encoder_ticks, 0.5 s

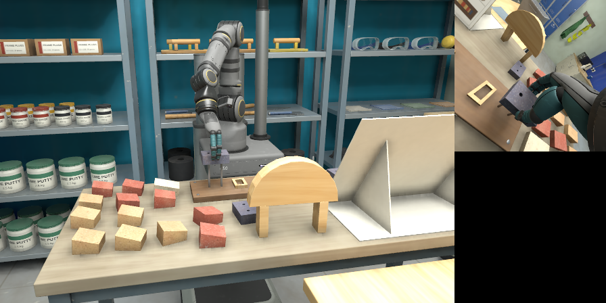R joints 36 -8 9 130 36 29 -54, 417 -110 121, 0 0 -100, 100 0 0, 44, tips 12 11 105, 17 68 105, 3 68 105. Torso joints 521. Base. Camera 1356 -249 423, -94 17 -30, 18 98 -1
2456,1959,2154,3526,2461,2374,1434,44,12,11,105,17,68,105,3,68,105,521,0,0,2048

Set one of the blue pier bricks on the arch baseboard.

2424,2044,2126,3577,2663,2269,1210,29,15,38,98,17,50,102,4,57,102,521,0,0,2048
